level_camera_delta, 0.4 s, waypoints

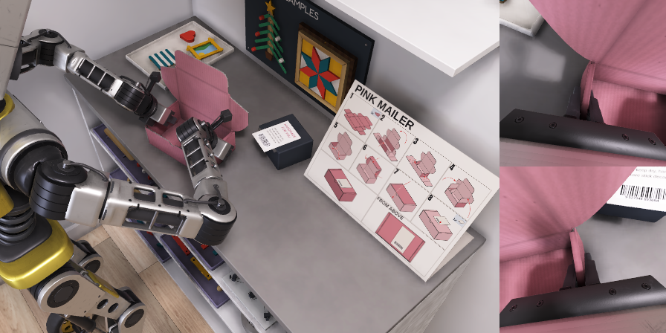R -80 1063 948, 34 83 45, 79 0 -61, 9. L -248 1058 1073, 35 82 44, 79 -1 -61, 10. Base. Camera 1090, -1 77 64, 100 1 0

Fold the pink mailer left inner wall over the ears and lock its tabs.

R501510498500500501491 L500520500500500501497 B500500500
